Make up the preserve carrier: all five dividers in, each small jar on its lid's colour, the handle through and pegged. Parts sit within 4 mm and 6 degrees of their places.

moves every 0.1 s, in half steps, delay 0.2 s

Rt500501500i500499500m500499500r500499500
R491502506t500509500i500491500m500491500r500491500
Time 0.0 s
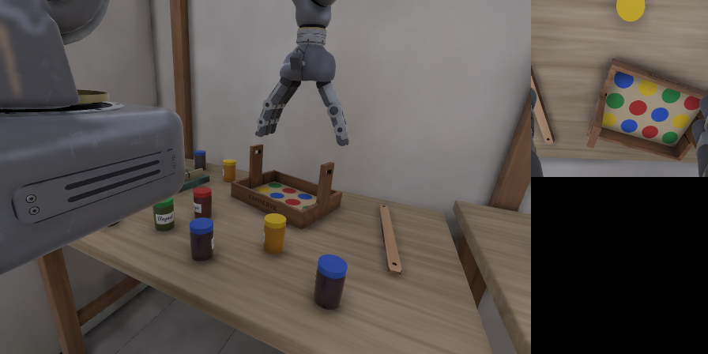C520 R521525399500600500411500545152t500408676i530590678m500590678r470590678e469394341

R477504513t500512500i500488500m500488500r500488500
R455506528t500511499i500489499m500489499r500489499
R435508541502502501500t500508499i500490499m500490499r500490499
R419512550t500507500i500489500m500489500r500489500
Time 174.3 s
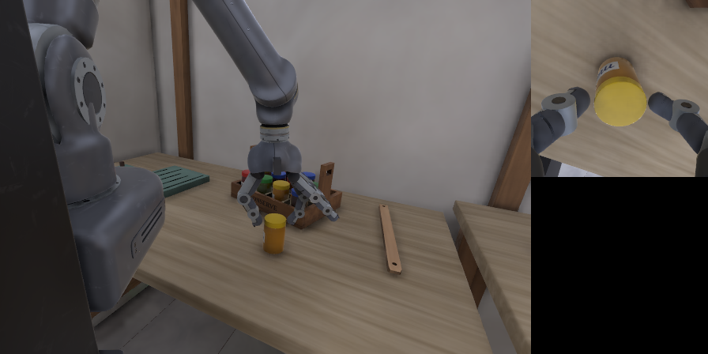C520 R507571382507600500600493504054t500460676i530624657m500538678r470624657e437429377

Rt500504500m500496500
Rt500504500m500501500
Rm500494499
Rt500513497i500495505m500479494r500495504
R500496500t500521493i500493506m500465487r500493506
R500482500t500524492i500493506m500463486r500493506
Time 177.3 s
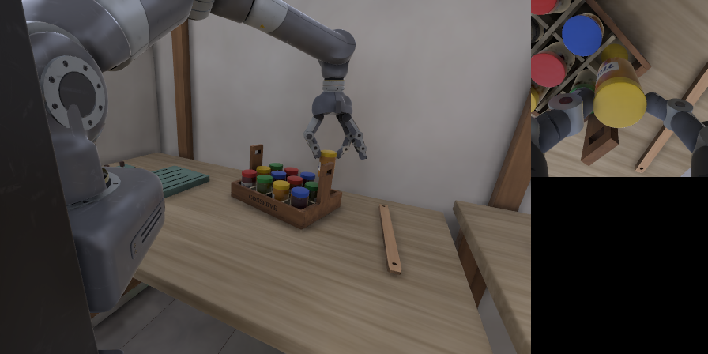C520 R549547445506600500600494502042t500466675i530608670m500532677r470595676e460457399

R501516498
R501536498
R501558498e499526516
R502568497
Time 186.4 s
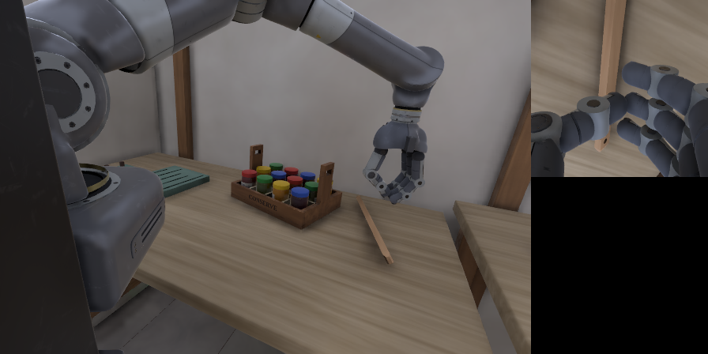C520 R577558404500600504600500493000t500496668i530510674m500514675r470508673e484457389

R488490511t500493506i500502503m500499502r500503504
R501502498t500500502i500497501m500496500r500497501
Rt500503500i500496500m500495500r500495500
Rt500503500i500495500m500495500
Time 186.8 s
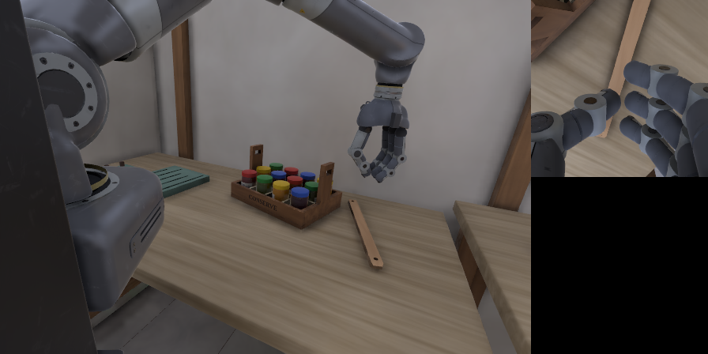C520 R569549410500600506600500507003t500488675i530512678m500515678r470512678e477450387

R499502497t500492500i500507500m500504500r500507500
R501514496500504500500t500483500i500516500m500513500r500516500
R501530491498506499500t500480500i500520500m500517499
R500550486497510501500m500514500r500515500
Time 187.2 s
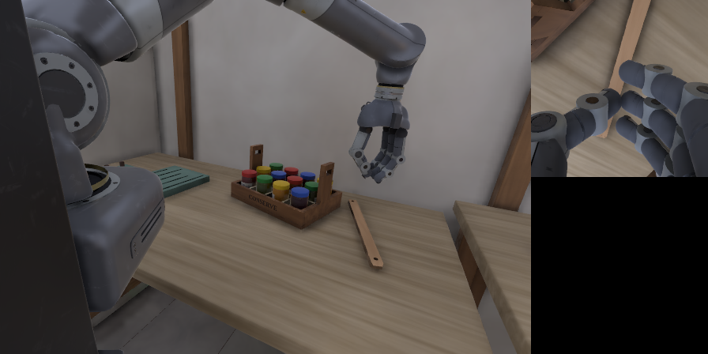C520 R569549410499600506600500507000t500489676i530509678m500511678r470509678e478450387

R501568481497514501500
R503580478496518499500
R501584481496518499500
R499580487496516499500
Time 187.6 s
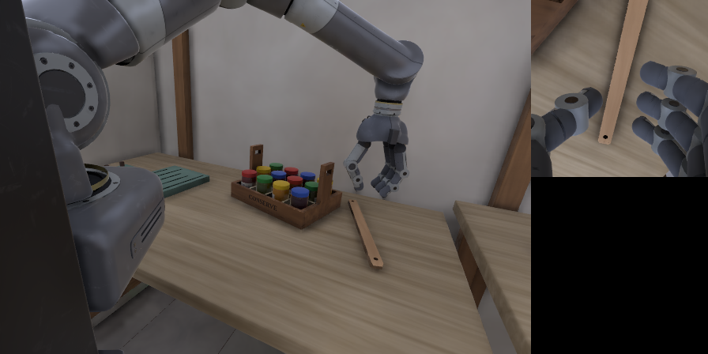C520 R569558407499600504600501501032t500471676i530527678m500527678r470525678e479454390

R499570490497514501500
R501550496497510501500e506536516
R501530498498506499500e498524513
R499512502
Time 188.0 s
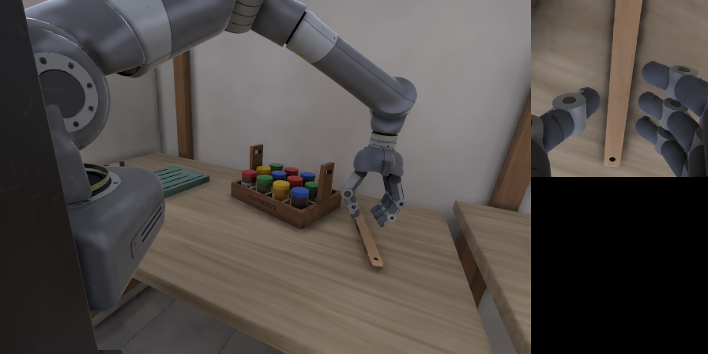C520 R569577404499600501599501487036t500469676i530529678m500529678r470529678e482464394

hold
hold
R498512499
R497524501
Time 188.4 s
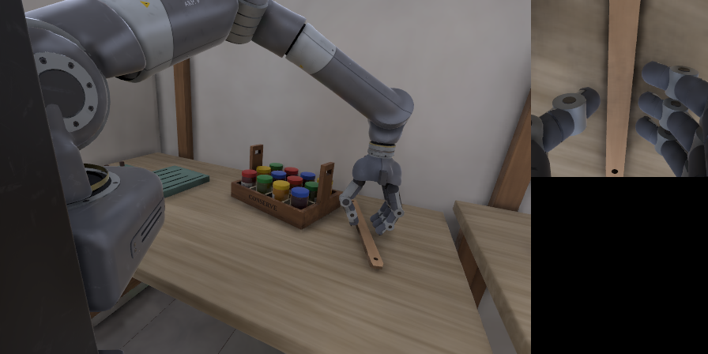C520 R569581403499600500599501484036t500469676i530529678m500529678r470529678e483467395

R500526500
R500516500
R500508500
hold
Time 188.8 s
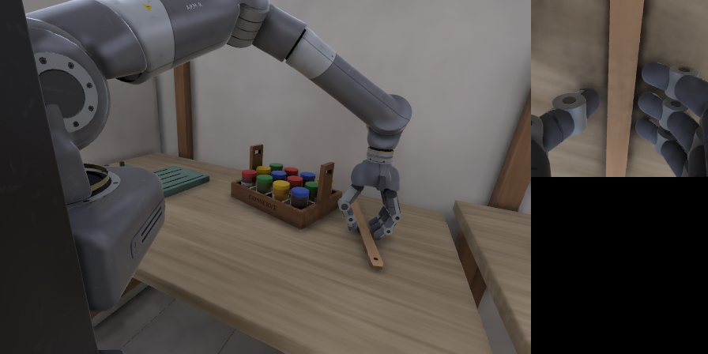C520 R569585403499600500599501484036t500469676i530529678m500529678r470529678e483469396

hold
hold
R498500499t500505500i500495500m500495500r500495500
R500502500
R500502500t500505500i500495500m500495500r500495500
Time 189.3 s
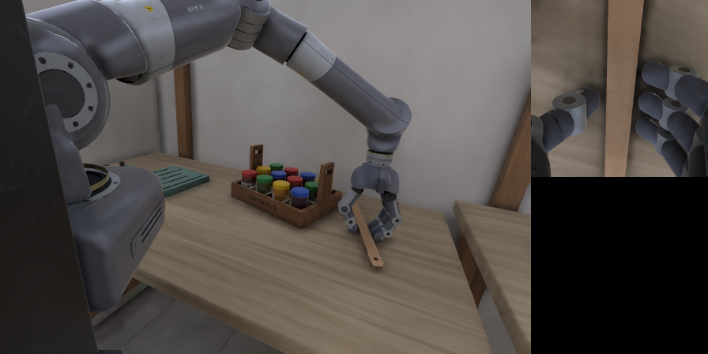C520 R569586403499600500599501484036t500469676i530529678m500529678r470529678e484470396

Rt500505500i500495500m500495500r500495500
Rt500505500i500495500m500495500r500495500
Rt500505500i500495500m500495500r500495500
Rt500501500i500499500m500499500r500499500
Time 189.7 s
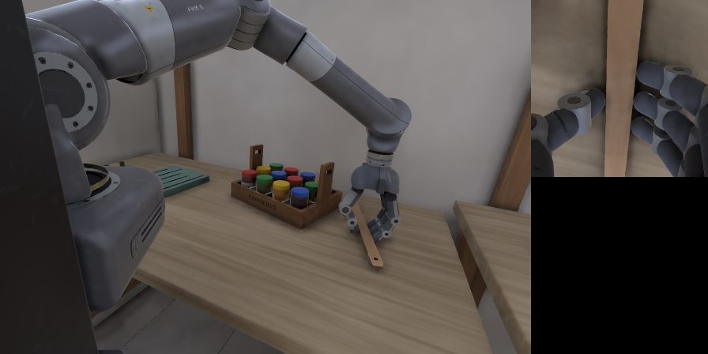C520 R569587403499600500599501484026t500474676i530523678m500523678r470524678e484470396

Rt500509496i500496498m500496498r500496498
Rt500518492i500491496m500491496r500491496
Rt500525489i500487495m500487495r500487495
hold
R500498500
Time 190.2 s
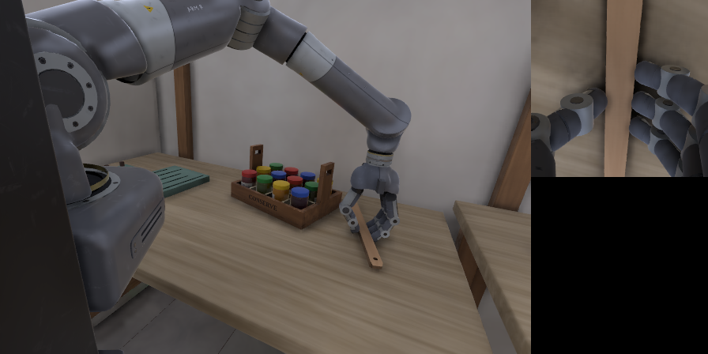C520 R569587403499600500599501484022t500476676i530521678m500521678r470521678e484470396

R500484500502498501500
R500462500502496501500
R497434501503488499500
R495412504503480499500
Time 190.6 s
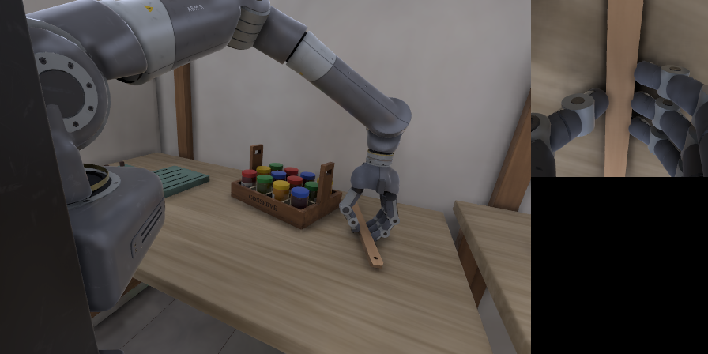C520 R569586403499600500599501485020t500478675i530521678m500521678r470521678e484469396

R493398507503476499500
R489396509503476499500e473442475
R482398517504476501500e471446476
R471404526503476502500
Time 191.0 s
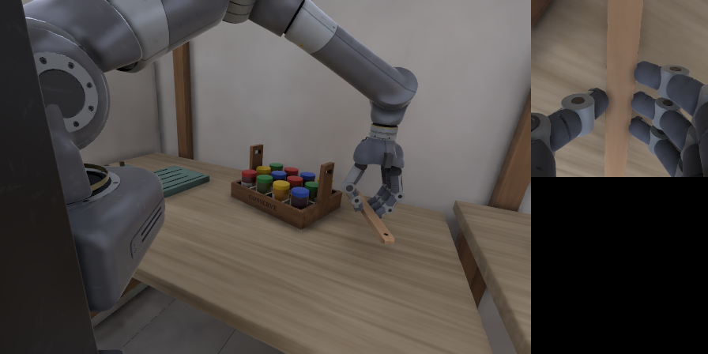C520 R568568404500600503600500498020t500478675i530521678m500521678r470521678e480457391

R458414537503476502500
R445430550503476502500
R435452562503474502500
R427468567503474502500
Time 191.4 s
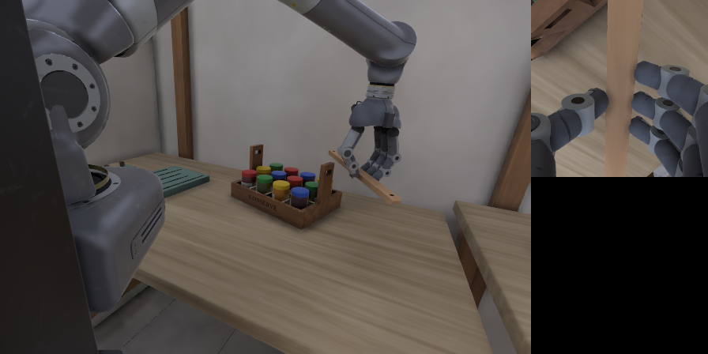C520 R562547410499600506599500517020t500478675i530521678m500521678r470521678e472445386

R426474568503476502500
R426474568503476502500
R425474570503476502500
R425474570503476502500
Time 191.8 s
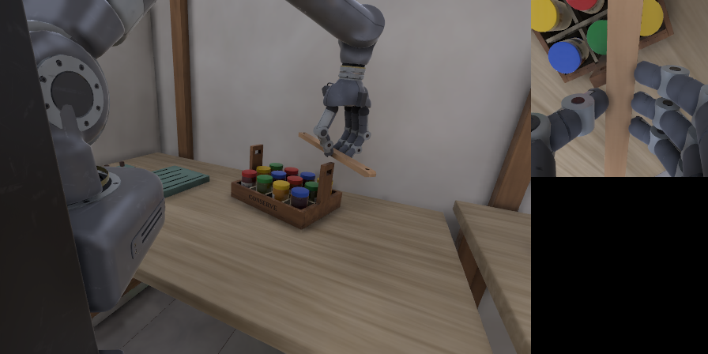C520 R547538424497600508594501535020t500478675i530521678m500521678r470521678e462438384

R425474570503476502500e467494502
R426478568505476503500e471496505
R430494566505476503500
R437514559502478504500
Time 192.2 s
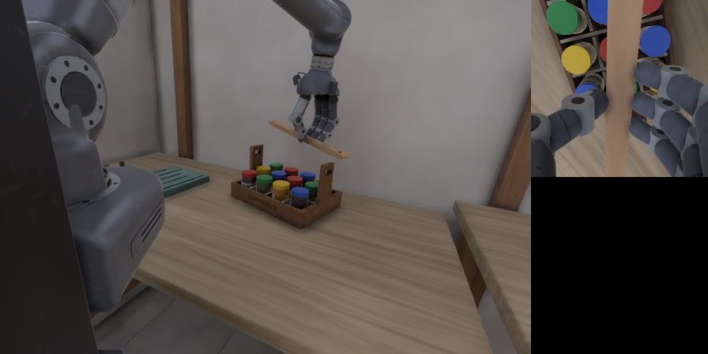C520 R530532440494599509585500552020t500478675i530521678m500521678r470521678e454435383

R452544543502478504500
R468566529503480502500
R486562514503486502500
R495542504503490502500
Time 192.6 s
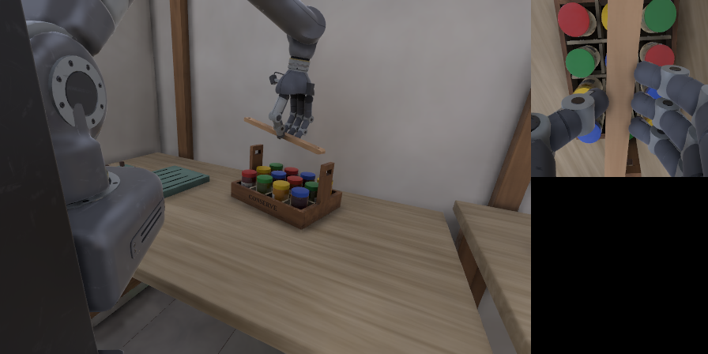C520 R516536453490599510575501567020t500478675i530521678m500521678r470521678e450437386

R501520498502494501500
R501506498
hold
hold
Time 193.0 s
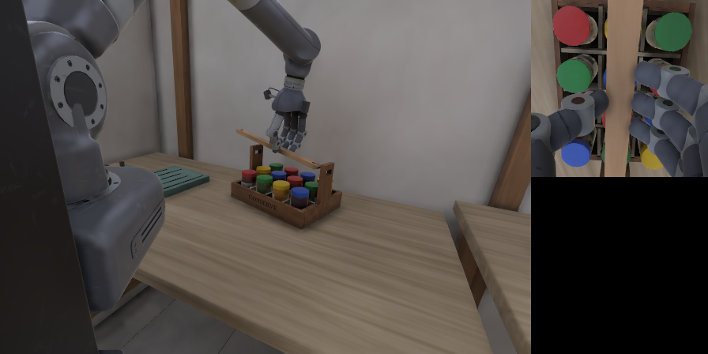C520 R514546455488599510569501573020t500478675i530521678m500521678r470521678e452441389

R507504493499502497500
R514510486499502494500
R516510487
R515506488499500497500
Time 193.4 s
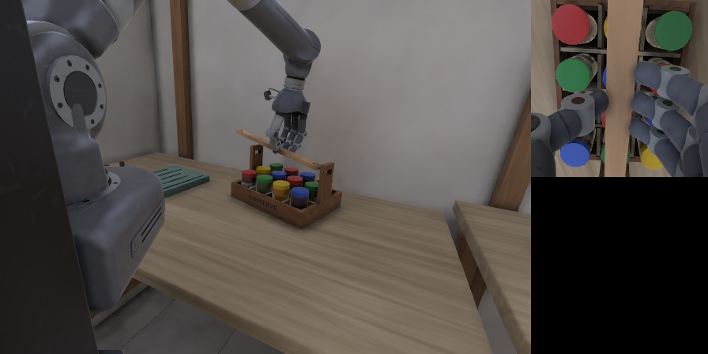C520 R514546455488599510569501573020t500478675i530521678m500521678r470521678e452441389

R514504486
R515504484
R522502478
R529504474
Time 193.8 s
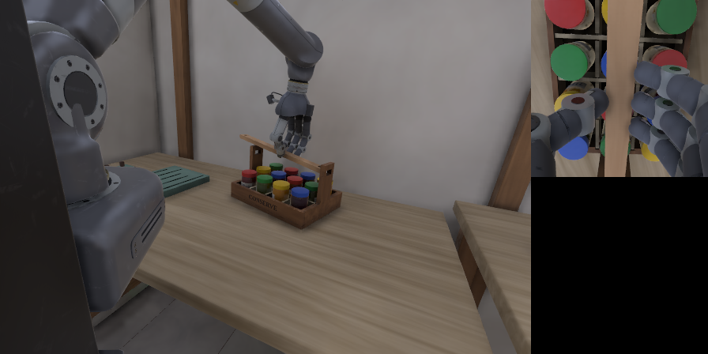C520 R518548451491599509569499572020t500478675i530521678m500521678r470521678e453441389

R537506467
R542508458
R543506457e519502496
R540506462498500499500
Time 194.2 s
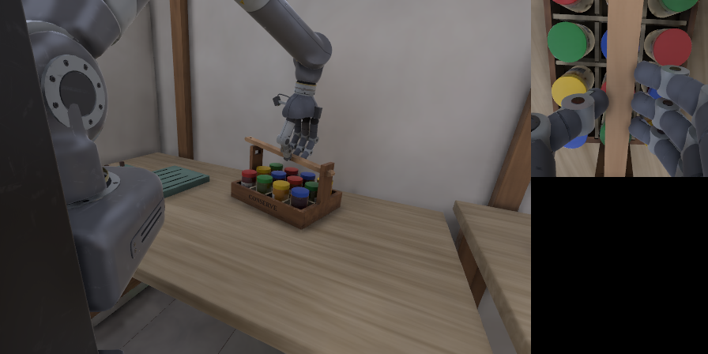C520 R524549446492599509569499572020t500478675i530521678m500521678r470521678e456440388

R532506471
R524504478
R514504486497500498500
R505504496496500495500
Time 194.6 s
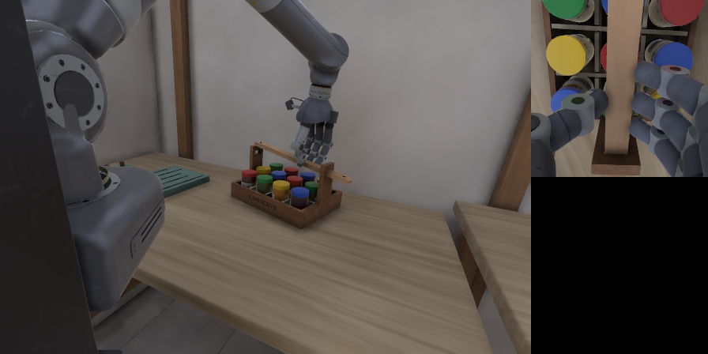C520 R532551437492599509569499572020t500478675i530521678m500521678r470521678e460441387

R499504502493500493500
R497506501491500492500
R499506502492500490500
R499504502494500491500
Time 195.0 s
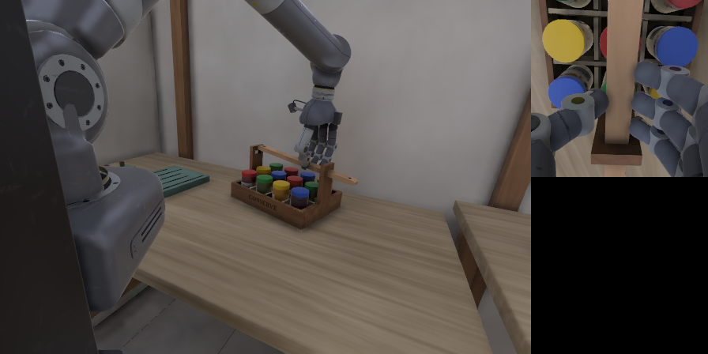C520 R534552435495600505569499572020t500478675i530521678m500521678r470521678e460442388

hold
hold
hold
R496498502
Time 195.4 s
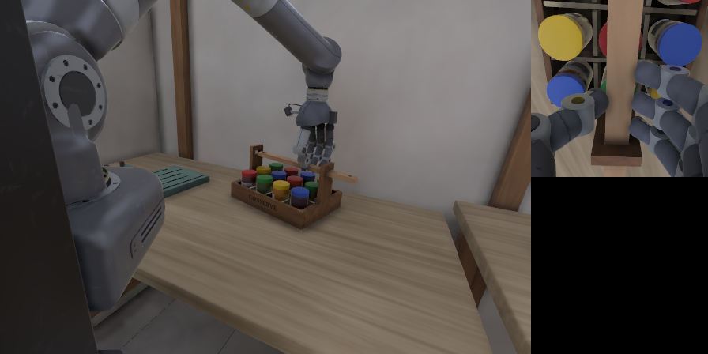C520 R534553436501600501569499572020t500478675i530521678m500521678r470521678e456443390

R493498503
R492500504
R492500509
R488500511
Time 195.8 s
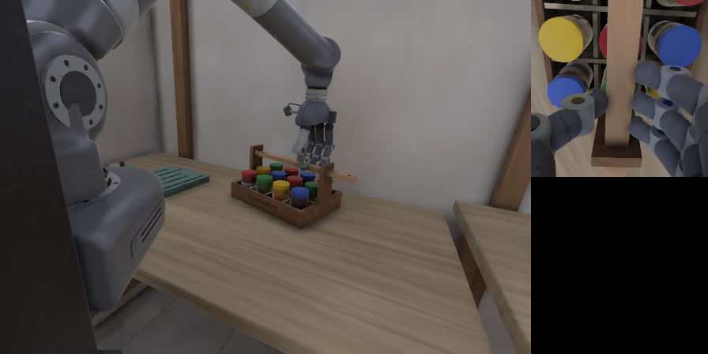C520 R534553436501600501569499572020t500478675i530521678m500521678r470521678e456443390

R484498513
R481498518
R477498523
R476500522
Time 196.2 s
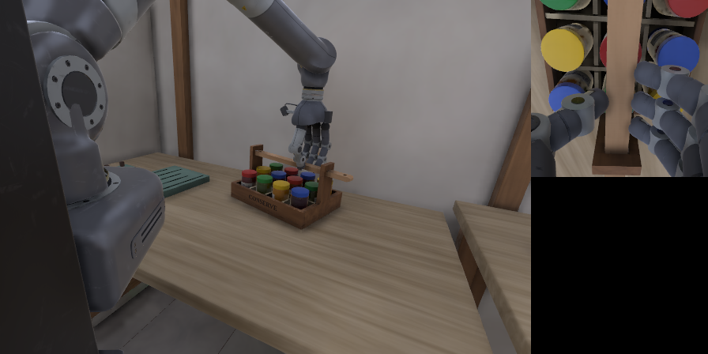C520 R532553438501600501569499572020t500478675i530521678m500521678r470521678e454443390

R479500517
R484500513
R492500509
R497500505t500522491
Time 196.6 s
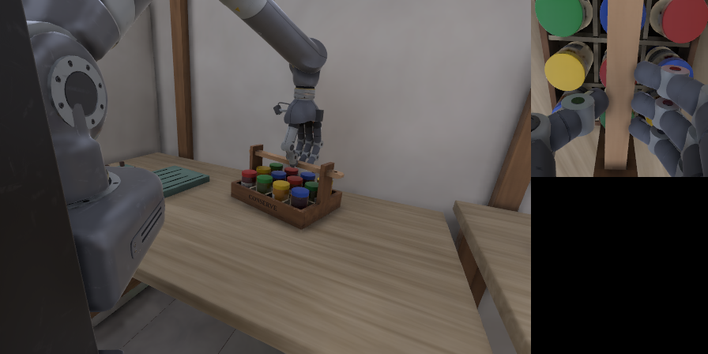C520 R526553443501600501569499572020t500478675i530521678m500521678r470521678e452443391

hold
hold
Rt500517493i500493498r500493498
Rt500509500i500504502m500498501r500504503
Rt500482508i500542506m500519505r500542506
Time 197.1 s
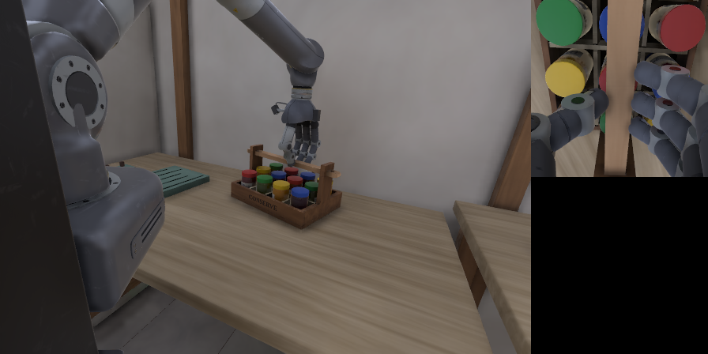C520 R525553444501600501569499572020t500478675i530521678m500521678r470521678e451443392

Rt500450507i500576496m500547506r500576496
Rt500437502i500585483m500556502r500585483
Rt500449496m500543497
Rt500468492i500529485m500530493r500529485
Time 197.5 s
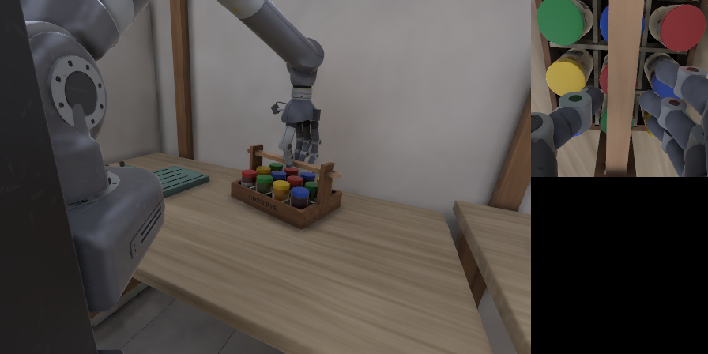C520 R525553444501600501569499572034t500472680i530542684m500530681r470542684e451443391

Rt500483493i500514490r500516489
Rt500489496i500510493r500512491
R498498499t500498498i500509493m500498499
R498486499t500509499m500489500
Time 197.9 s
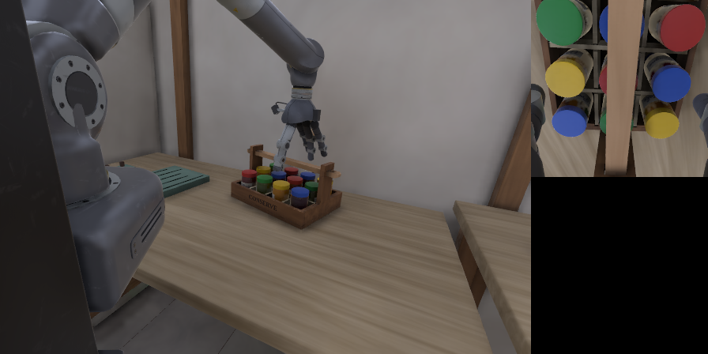C520 R525553444501600501569499572150t500413678i530616664m500587679r470616664e451443392

R494472501m500489500
R478462507t500510499m500490499
R460460514t500508499m500490499
R440466518t500508500m500489500
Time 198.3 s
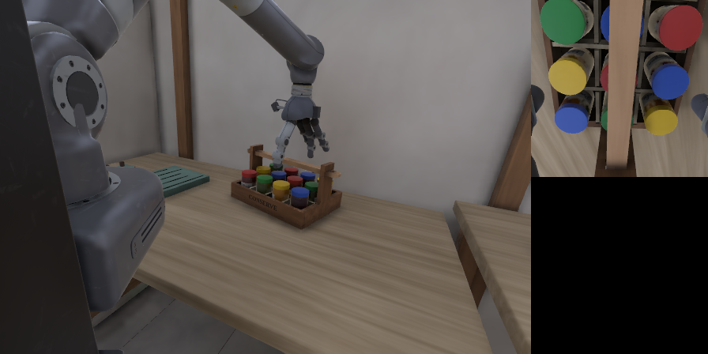C520 R525551444501600501569499572143t500415677i530624658m500581679r470624658e450442390

R428474522501500498500t500507500m500488500
R419484525t500507500m500488500e446486488
R415490527t500507500m500488500e448490492
R414496529500498500500t500508499m500488500e451492491
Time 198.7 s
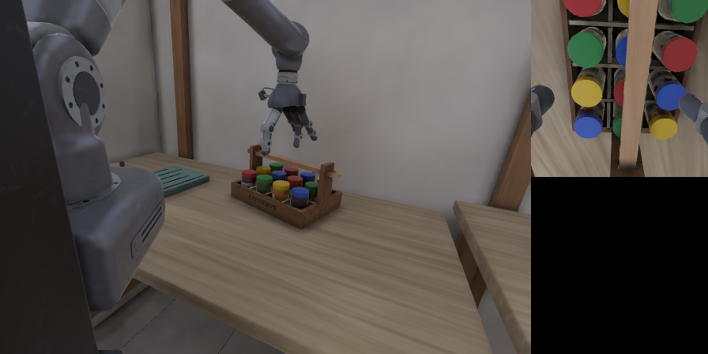C520 R515543447501600502569498572121t500425676i530624657m500569678r470624657e442437387

R414500529t500508499m500488500
R413504526500500500500t500509500m500488500
R413504526t500509500m500488500
R412506528t500510500m500488500
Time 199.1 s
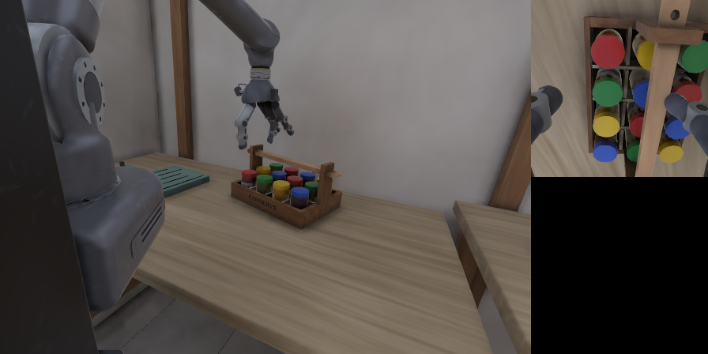C520 R493541454502600502568497573095t500434676i530624657m500552678r470624657e431435385

R414506529503500499500t500510500m500488500
R414508529t500510500m500488500
R413508526t500511500m500488500
R413508526500498500500t500512500m500489500e455512499
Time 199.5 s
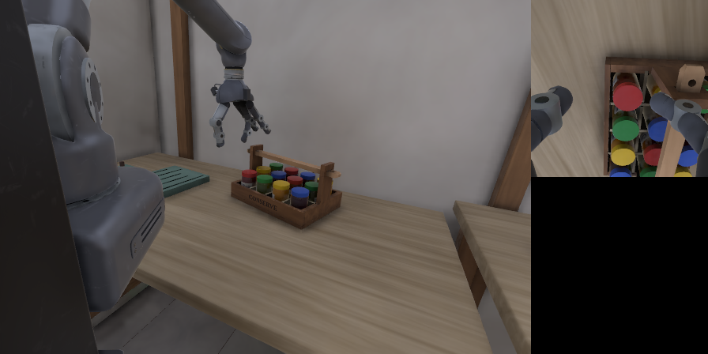C520 R474543461503600503569496573071t500444676i530624657m500539678r470624657e422435383

R415508527t500512500m500495500
R415508527501500498500t500512500m500496500
R415508527t500512500
R412506528t500512500
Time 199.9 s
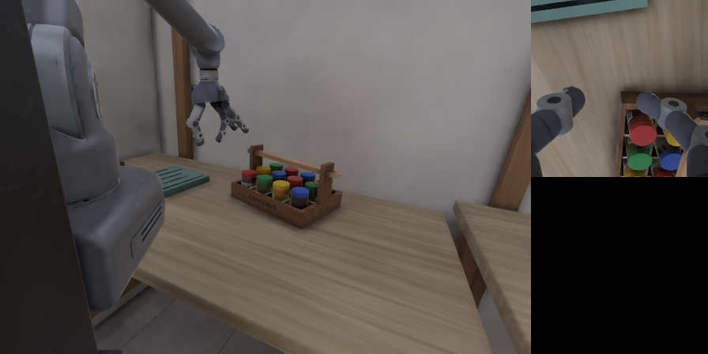C520 R454544467503600504568495573046t500456676i530624657m500526678r470624657e412437383

R413508526t500503499m500496499
R415508527502498501500t500508497i500496504m500486495r500498502
R415508527503498499500t500502500i500500499m500499500r500500499
R415506527t500508499i500497502m500493498r500499501e460528502
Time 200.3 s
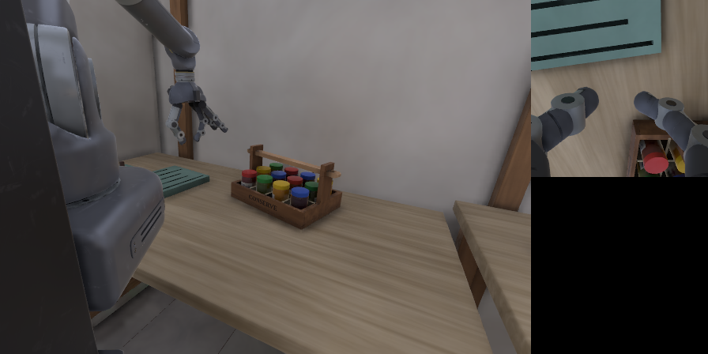C520 R435546473504600504568495573032t500468676i530624657m500524678r470624657e404441383

R412508528t500500501i500502498m500508502r500502498
R415508527t500502501r500504496
R415510527503500499500m500507502r500503497
R415510527r500503497
